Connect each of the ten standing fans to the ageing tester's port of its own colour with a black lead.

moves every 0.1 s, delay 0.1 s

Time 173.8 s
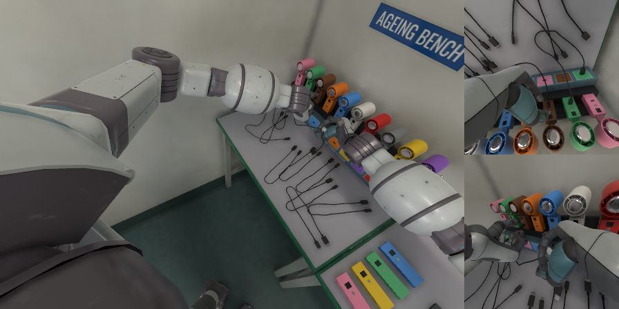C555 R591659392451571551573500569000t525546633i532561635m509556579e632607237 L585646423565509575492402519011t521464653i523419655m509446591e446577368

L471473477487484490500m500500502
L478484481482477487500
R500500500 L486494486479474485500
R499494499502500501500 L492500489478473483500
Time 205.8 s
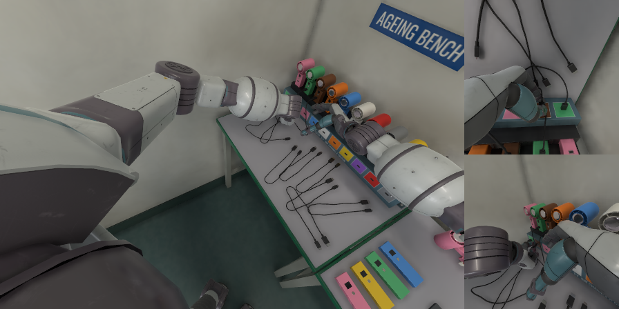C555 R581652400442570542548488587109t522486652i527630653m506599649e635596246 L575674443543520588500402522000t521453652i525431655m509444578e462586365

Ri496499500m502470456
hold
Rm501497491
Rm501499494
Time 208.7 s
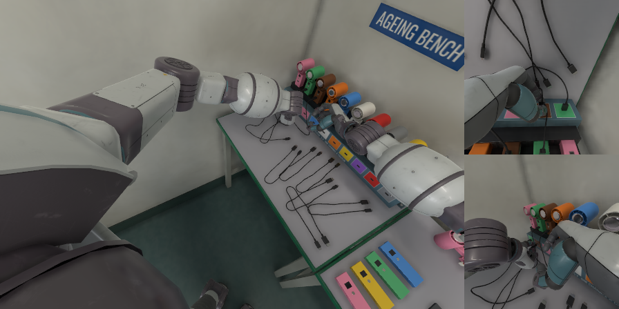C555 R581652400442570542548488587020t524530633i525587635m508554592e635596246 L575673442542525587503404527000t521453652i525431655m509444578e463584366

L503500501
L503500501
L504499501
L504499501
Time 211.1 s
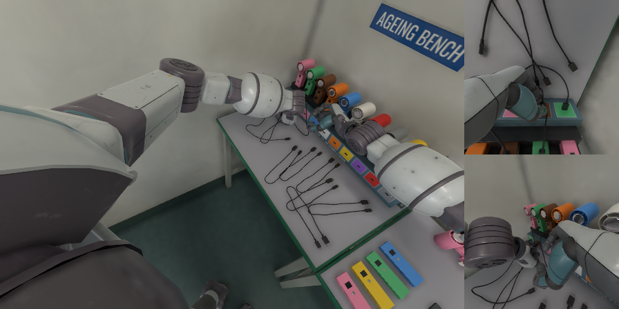C555 R581652400442570542548488587020t524530633i525587635m508554592e636597247 L577674443541524588505403524000t521454652i525432654m509444579e466585365

hold
hold
hold
hold
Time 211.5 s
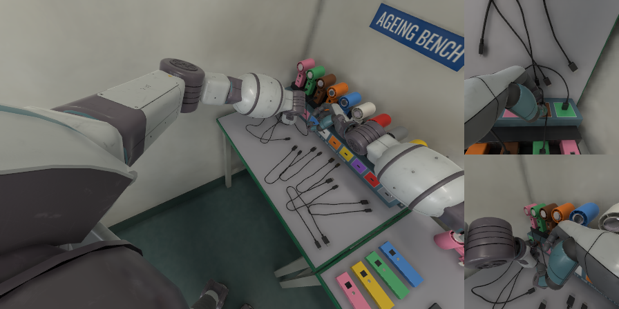C555 R581652400442570542548487587020t524530633i525587635m508554592e636596247 L577674444541525588503404526000t521454652i525432654m509444579e466585365

L506501501502501501500t504470487i506531485
L506502501504501502500t504468486i506532484e508499500
L506502502499500499500
L507501502493500496500
L507501502497500499500
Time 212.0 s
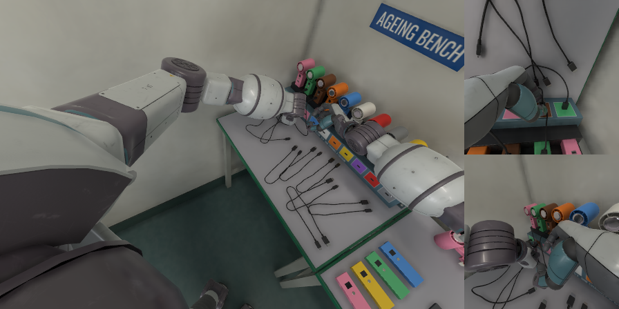C555 R581652400442570542548488587020t524530633i525587635m508554592e635597247 L577674444541525588503403526000t521454652i525432654m509444579e466584366

L507502501505501503500
L507503501502501501500
L507501502494500497500
L507500503498501499500
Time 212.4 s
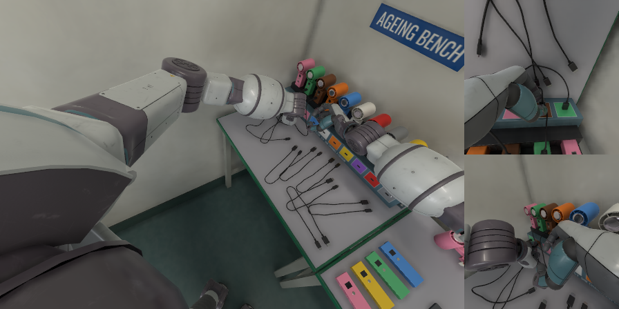C555 R581652400442570542548488587020t524530633i525587635m508554592e635597247 L577674443541525588503403526000t522454652i525432654m509444579e466584366

L507502502505502502500
L508502502501501501500
L508501502494500497500
L507500502498500499500
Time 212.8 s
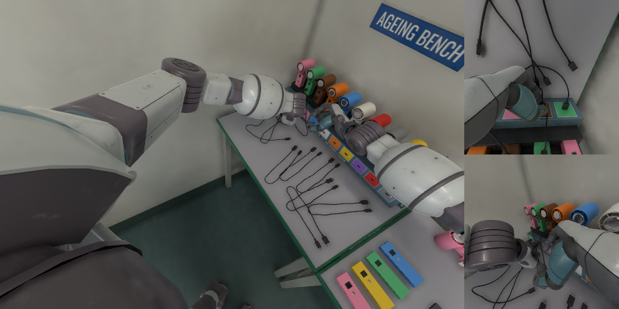C555 R581651400442570542548487587020t524530633i525587635m508554592e636597247 L577674444541526587503404527000t522453652i525432655m509444579e467584366

L507502502505501503500
L508502502502501501500
L508500503495500497500
L508500503498500499500
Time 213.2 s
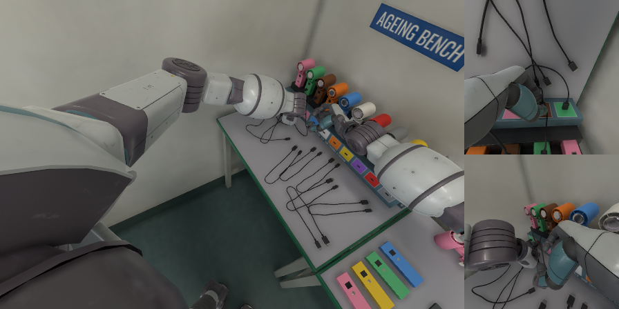C555 R581651400442570542548487587020t524530633i525587635m508554592e635597247 L577674444541525588503404526000t522453652i525432655m509444579e467584366

L508502502505501503500
L508502502501501501500
L508501502494500496500
L508500503495500497500
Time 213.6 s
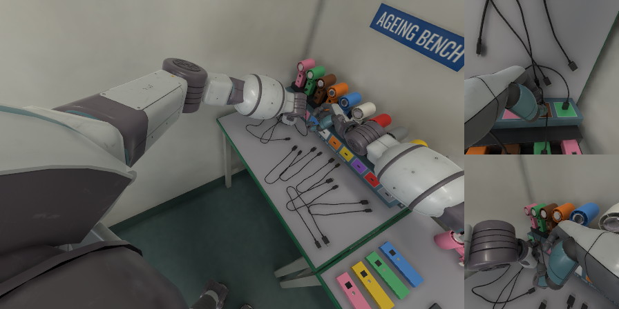C555 R581651400442570542548487587020t524530633i525587635m508554592e635597247 L577674444541526588503404527000t522453652i525432655m509444579e467584366

L508501503501501500500
L508501502503502502500
hold
hold
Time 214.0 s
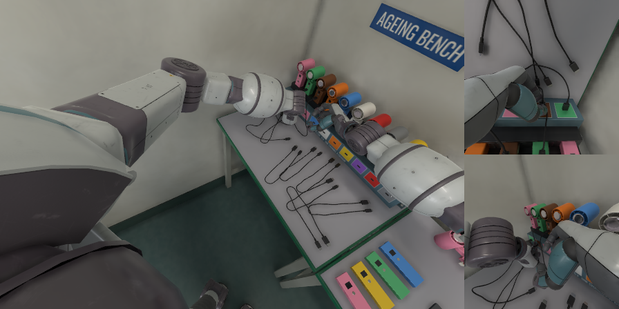C555 R581651400442570542548487587020t524530633i525587635m508554592e636597247 L577674444541525587503404526000t522453652i525432655m509444579e467584365

hold
L506501501t503471488i505530486
L504501501t503475490i505526488
L501500500t503478492i504524490
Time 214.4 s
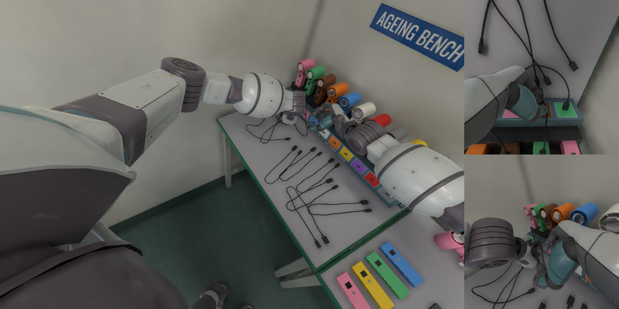C555 R581651400442570542548487587020t524530633i525587635m508554592e636596247 L577674443542525587503404526000t522453652i525432655m509444579e467584365

L500500499t502479493i504522491
Lt502485495i503516494m500500502
Lt501497499i500502498m500500507
Lt499506500i496493499m500501513
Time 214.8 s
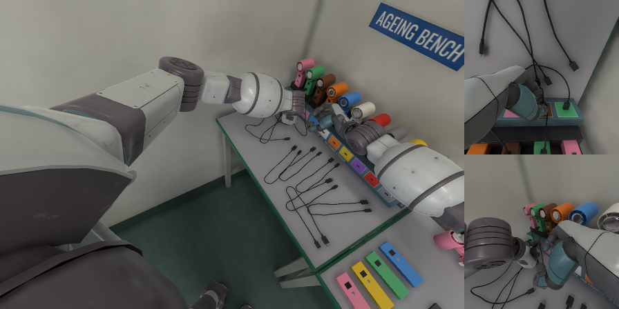C555 R581652399442570542548488587020t524530633i525587635m508554592e635596246 L576674443542525587503404527000t522454653i526431655m509444582e465584365

Lt499507501i497492500m500502510
Lt499507501i498493501m499501506
L499500500i498495501
L496499498
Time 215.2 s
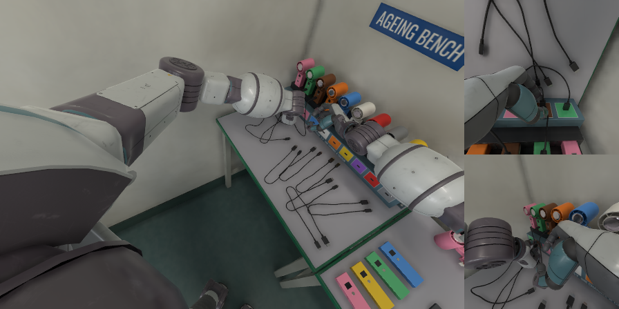C555 R581652399442570542548488587020t524530633i525587635m508554592e635596246 L576674443542526587503404527005t521460653i523423655m508446592e465584365

L495500496t499503501e495496502
L496500497t500501500
Lt500499500i500501500
L500500500
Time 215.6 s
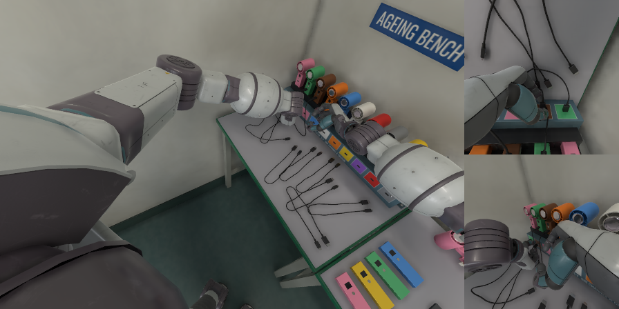C555 R581652399442570542548488587020t524530633i525587635m508554592e635596246 L575674442542525587503404527007t521461653i523423655m508446593e464583366

hold
Lt500499500
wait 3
Lt500498500i500503500
L500501501t500494500i501506500
Li501506500
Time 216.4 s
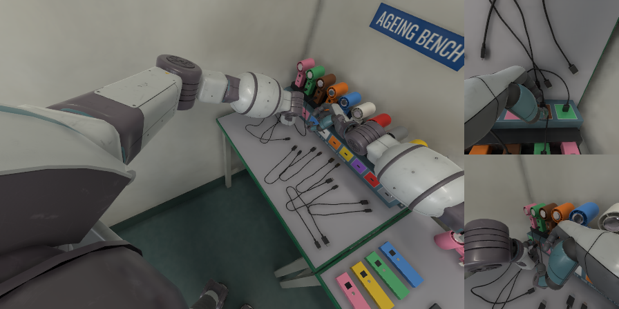C555 R581652399442570542548488587020t524530633i525587635m508554592e635596246 L575674442542526587503404527002t521458654i524426655m508446593e464583366

Lt500495500i501507500
Lt500495500i500502500
Lt500495499i501506498
Lt501488496i502513496m501500497
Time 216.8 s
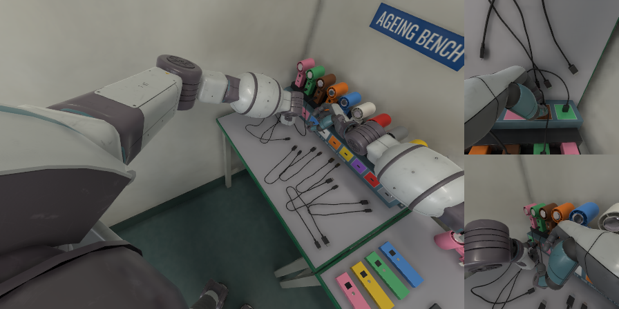C555 R581652400442570542548488587020t524530633i525587635m508554592e635596246 L575674442542525587503404527000t521454654i524429656m508446593e464583366

Lt502483494i503519494m501501496
Lt502482494i503520493m500500496
Lm500500496
Lm500500496
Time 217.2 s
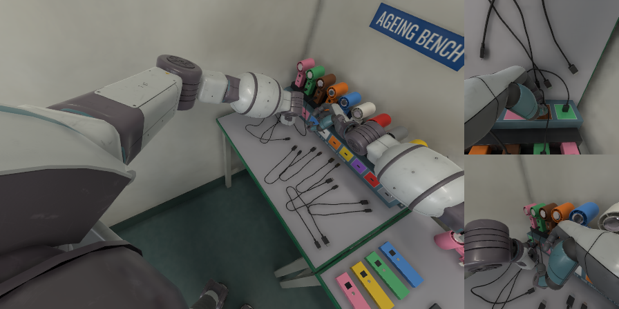C555 R581652399442570542548488587020t524530633i525587635m508554592e635596246 L575674442542525587503404527000t521454654i524431656m509446588e464583366

Lm500500496
hold
Lm500500496
L501500500t503475491i505525490
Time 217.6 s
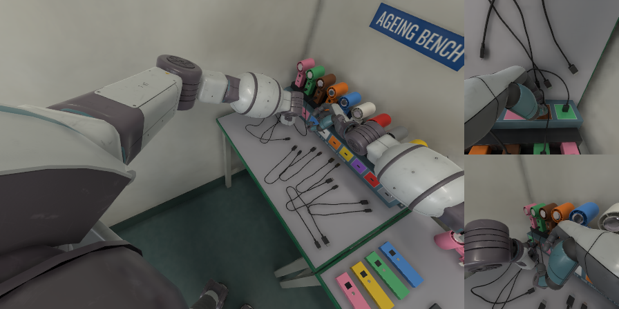C555 R581652399442570542548488587020t524530633i525587635m508554592e635596246 L575674442542525587503404527000t521454654i524431655m509446583e464583366

Lt504466485i507534484m500499497
L502500499t504465484i507534483m500499498
L503500500i507534483m500499498
L504501500501500500500m500499499
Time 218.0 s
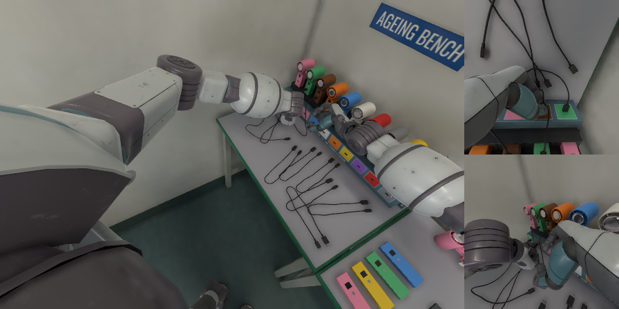C555 R581652400442570542548488587020t524530633i525587635m508554592e635596246 L575674442542525587503404527000t521453653i524432655m509445579e464583366

L504501501504500502500
hold
L504500501496500498500
L504500502493500496500
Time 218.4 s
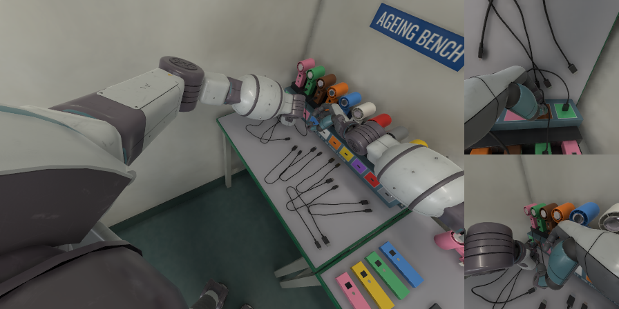C555 R581652400442570542548488587020t524530633i525587635m508554592e635597246 L576674442541525588503403525000t522453653i524432655m509444579e465584366

L504501502500501500500
L505502501505501503500
L506501501499500500500
L506500502495500497500
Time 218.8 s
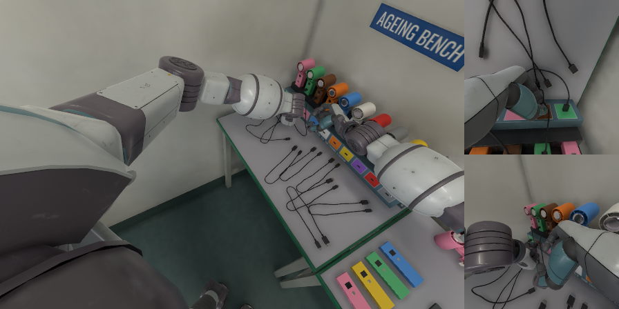C555 R581652400442570542548488587020t524530633i525587635m508554592e635597247 L576674442541525588503403526000t522453653i525432655m509444579e465584366

L505500503501501500500
L506502502505501503500
L506501502499500500500
L506499503494500497500
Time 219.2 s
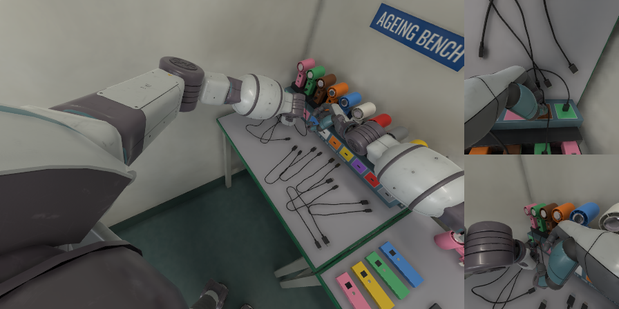C555 R581651400442570542548487587020t524530633i525587635m508554592e635597247 L576674442541525588503403526000t522453653i525432655m509444579e466584366

L506500503500501500500
L507502502505502503500
L508501502499501500500
L507500503495500497500
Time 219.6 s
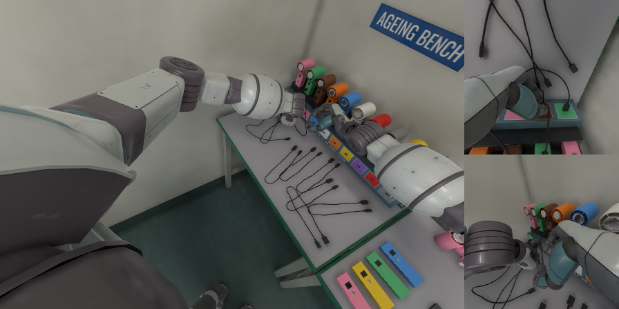C555 R581651400442570542548487587020t524530633i525587635m508554592e636597247 L576674442542525587504404526000t522453653i525432655m509444579e466584366

L507501504501500500500
L508502503505501503500
L508501503499501500500
L508499504495500497500
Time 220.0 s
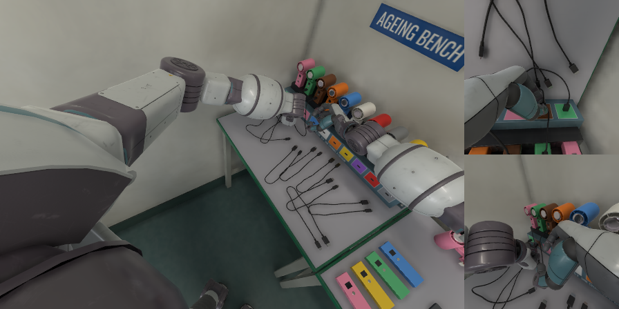C555 R581651400442570542548487587020t524530633i525587635m508554592e636597247 L576675442541525588504403526000t522453653i525432655m509444579e466584366

L508500504501501500500
L509502503505501502500
L509501503499501499500e508496500
L508499504493500497500e504493502
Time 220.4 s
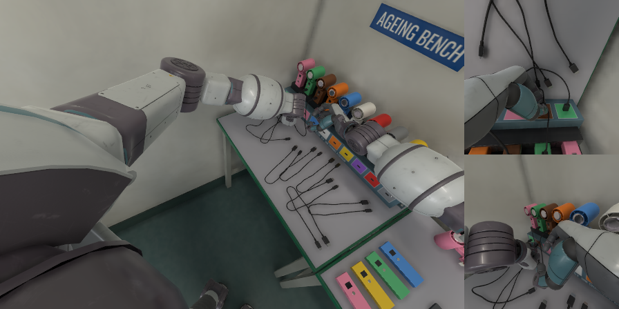C555 R581651400442570542548487587020t524530633i525587635m508554592e636597247 L577675442541525588503403526000t523453653i525432655m509444579e467584366

L508499505497501499500e505496501
L508501504502501501500e508501499
hold
hold
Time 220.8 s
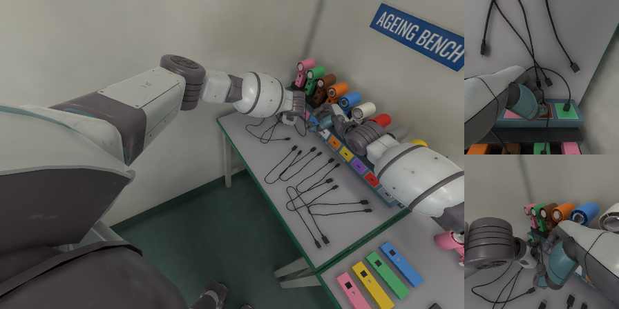C555 R581651400442570542548487587020t524530633i525587635m508554592e635596247 L577674443541525587503404527000t522453653i525432655m509444579e467583366

hold
hold
L506501502503501502500
L506501502504501502500t504465484i507535482
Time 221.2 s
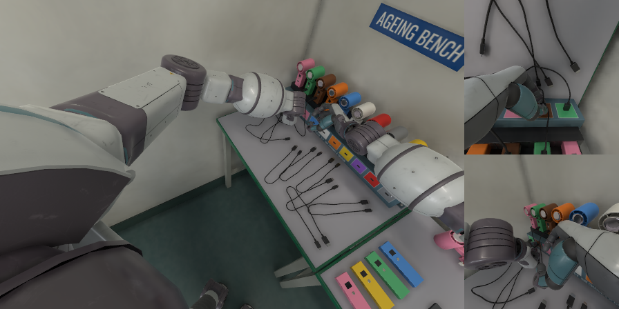C555 R581651400442570542548487587020t524530633i525587635m508554592e636596247 L577675443541525588504403526000t522453653i525432655m509444579e467583366

L506500502499500499500t504464484
L506499503493500496500
L507500503498501499500
L507501503505502503500
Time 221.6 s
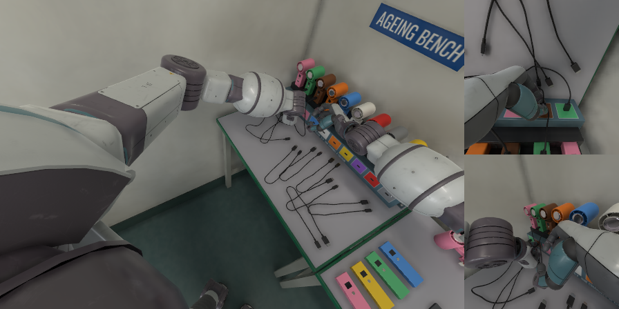C555 R581651400442570542548487587020t524530633i525587635m508554592e636596247 L577674443541526587502404528000t522453653i525432655m509444579e467583366

L507501503502501501500
L508500503495500497500
L508500504498500499500
L508501504505501503500
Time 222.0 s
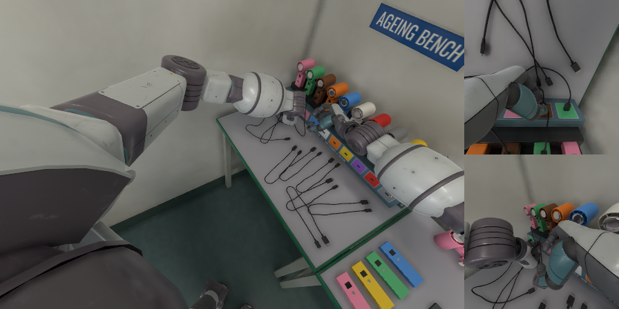C555 R581651400442570542548487587020t524530633i525587635m508554592e636596247 L578675443541526587502404528000t522453653i525432655m509444579e467583366

L508501504501501501500
L508499504494500497500
L508499504495500497500
L508500504501501500500
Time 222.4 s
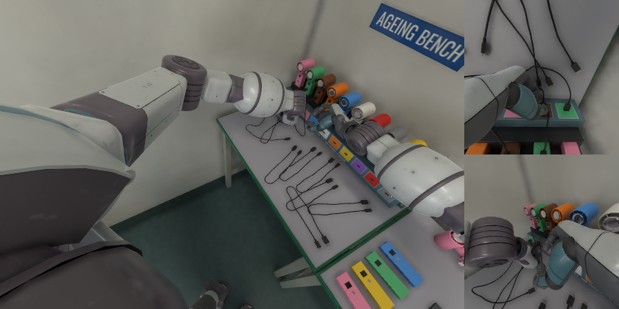C555 R581651400442570542548487587020t524530633i525587635m508554592e636596247 L578674443541527587501404529000t522453653i525432655m509444579e467583366

L508501504503502501500
hold
hold
hold
L506500503
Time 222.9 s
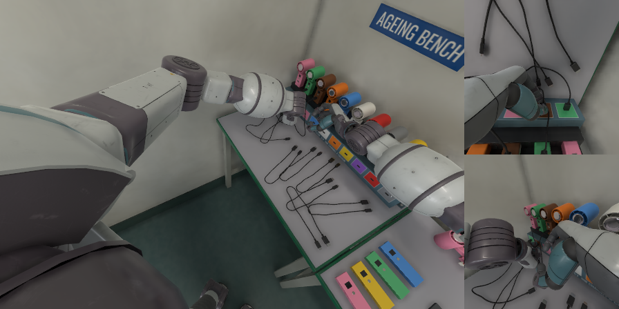C555 R581651400442570542548487587020t524530633i525587635m508554592e636596247 L578675443541525587503404527000t523453653i525432655m509444579e467583366

L503500502
L501500501
L500500500
L499500499
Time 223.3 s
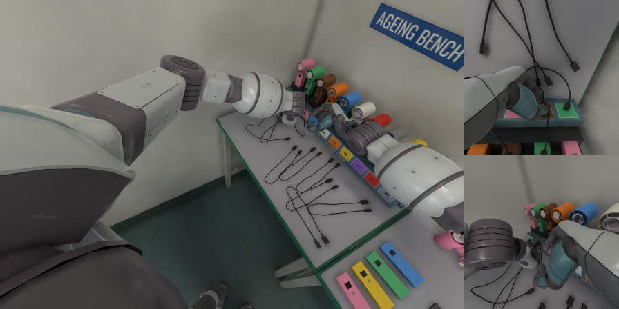C555 R581652400442570542548488587020t524530633i525587635m508554592e635596246 L577675443542525587503404527000t522453653i525432655m509444579e466583366

L498500499
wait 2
L500500499t503469487i506531486m500500499
L500500500t503471488i505528487
L500500500t502480492i504519491m500501503
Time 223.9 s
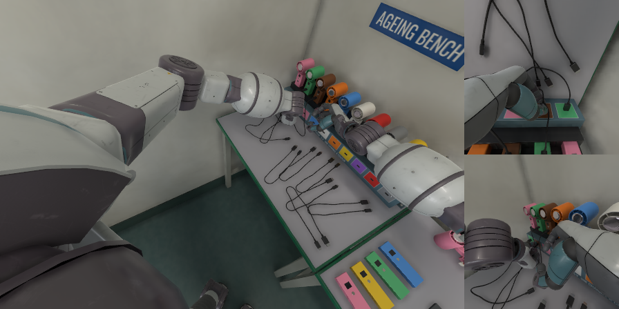C555 R581652399442570542548488587020t524530633i525587635m508554592e635597246 L577674442542525587503404527000t522453653i525432655m509444579e465583366

L500500500t500497497i500502497m500500507
Lt500509500i498490500m500501512
Lt499511500i497488500m500501510
Lt500511501i498488501m500500503
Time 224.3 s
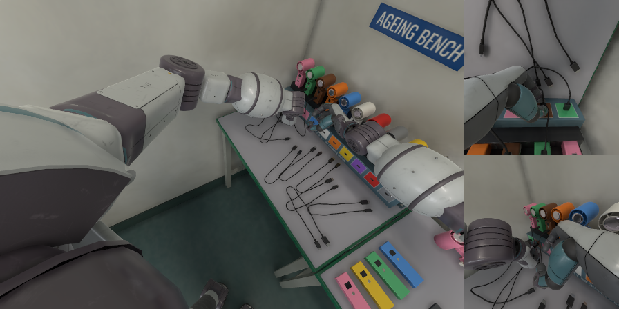C555 R581652399442570542548488587020t524530633i525587635m508554592e635597246 L577675442542525587503404527002t522458653i524426654m509446588e465583366

Lt500508500i498491500m500500503
hold
Rt500501500i500499500 L499500498t500503500i499495500
Rt500505500i501495500 L497495490t500500501i499497500
